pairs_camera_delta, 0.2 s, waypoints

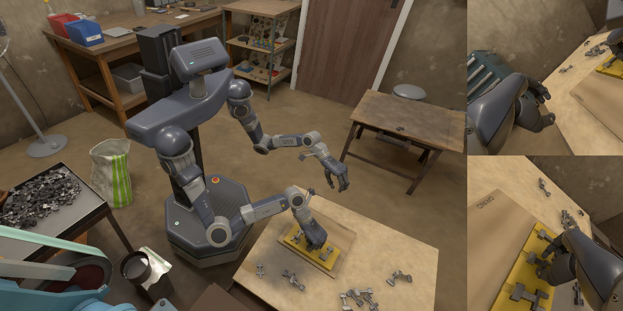R 317 350 1002, 0 75 66, 76 43 -49, 10, tips 15 29 125, 15 65 126, 6 43 74, -10 41 65, -21 39 59. L 448 140 1087, 26 90 35, -52 -18 84, 27, tips 15 -26 124, 23 -67 125, 6 -68 125, -10 -41 66, -21 -39 60. Base. Camera 1424, -2 -74 -67

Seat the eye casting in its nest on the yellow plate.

R: position x=+1 y=-4 z=-4 rotation rx=+0.0 ry=+0.4 rz=+0.3 thumb thumb_x=+0 thumb_y=+1 thumb_z=+0 index index_x=+0 index_y=+0 index_z=+0 middle middle_x=+0 middle_y=+0 middle_z=-1 ring ring_x=+0 ring_y=+0 ring_z=+0 little little_x=+0 little_y=+0 little_z=+1 | L: grip=+1 thumb thumb_x=+0 thumb_y=+0 thumb_z=+0 index index_x=+1 index_y=+0 index_z=+0 middle middle_x=+0 middle_y=+0 middle_z=+0 little little_x=+1 little_y=+0 little_z=+0 | base forward=+0 left=+0 turn_left=+0.0
